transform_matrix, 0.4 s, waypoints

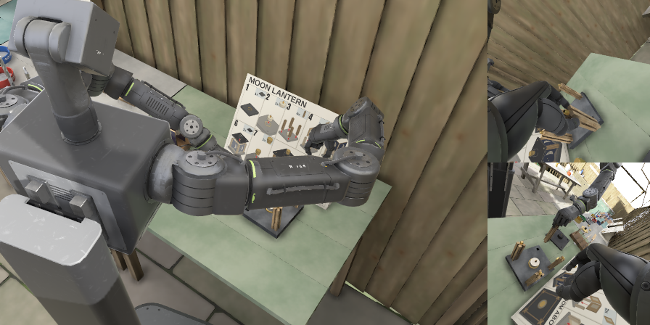R 504 -362 1054, 0 0 -100, -3 100 0, 18, tips 12 17 105, 13 61 105, 5 36 62, -8 33 55, -18 33 50. L 400 -127 955, 10 -20 -98, 33 93 -16, 6, tips 13 -26 104, 13 -53 105, 6 -38 53, -8 -36 47, -19 -35 43. Base. Camera -366 -459 2020, 61 22 -76, 35 -94 1
right matrix: -1.000 -0.031 0.001 0.504 -0.031 1.000 0.004 -0.362 -0.001 0.004 -1.000 1.054; gripper: 0.018; thumb: 0.012 0.017 0.105; index: 0.013 0.061 0.105; middle: 0.005 0.036 0.062; ring: -0.008 0.033 0.055; little: -0.018 0.033 0.050
left matrix: -0.941 0.325 0.096 0.400 0.303 0.933 -0.197 -0.127 -0.153 -0.156 -0.976 0.955; gripper: 0.006; thumb: 0.013 -0.026 0.104; index: 0.013 -0.053 0.105; middle: 0.006 -0.038 0.053; ring: -0.008 -0.036 0.047; little: -0.019 -0.035 0.043
base: 0.000 0.000 0.000

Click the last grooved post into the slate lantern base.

right thumb: 0.013 0.017 0.105
left matrix: -0.937 0.330 0.114 0.400 0.300 0.928 -0.221 -0.169 -0.178 -0.173 -0.969 0.936; gripper: 0.000; thumb: 0.014 -0.039 0.100; index: 0.015 -0.040 0.101; middle: 0.006 -0.038 0.054; ring: -0.008 -0.037 0.047; little: -0.018 -0.035 0.043
